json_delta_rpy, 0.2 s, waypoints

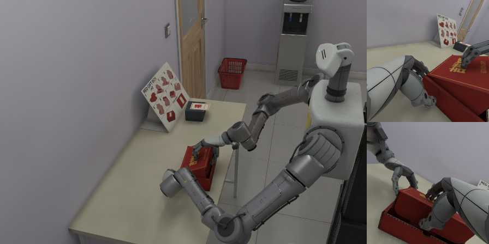R 569 -35 963, 29 21 -93, 94 12 32, 63, tips 12 10 134, 25 89 135, 7 90 135, -11 89 131. L 646 67 908, -32 -64 -70, -90 45 0, 62, tips 12 -12 134, 25 -91 135, 7 -90 135, -11 -90 131. Base. Camera 162 1231 2064, 31 -78 -55, -94 -34 -5

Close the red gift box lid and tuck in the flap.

{"right": {"position": {"x": -4.6, "y": -0.9, "z": -9.0}, "rotation": {"roll": 0.5, "pitch": -6.0, "yaw": 0.0}, "grip": 0.45, "thumb": {"thumb_x": 1.0, "thumb_y": 7.0, "thumb_z": 0.0}, "index": {"index_x": 0.0, "index_y": -0.3, "index_z": 0.1}, "middle": {"middle_x": 0.0, "middle_y": -2.0, "middle_z": 0.0}, "ring": {"ring_x": 0.0, "ring_y": 0.6, "ring_z": 0.0}}, "left": {"position": {"x": -0.7, "y": -0.6, "z": 0.0}, "rotation": {"roll": 0.0, "pitch": 0.0, "yaw": -0.1}, "grip": 0.59, "thumb": {"thumb_x": -0.2, "thumb_y": 0.2, "thumb_z": 0.0}, "index": {"index_x": -0.4, "index_y": 2.4, "index_z": 0.2}, "middle": {"middle_x": 0.0, "middle_y": -0.5, "middle_z": -0.1}, "ring": {"ring_x": 0.0, "ring_y": 0.4, "ring_z": 0.2}}, "base": {"forward": -0.1, "left": 0.0, "turn_left": 0.0}}
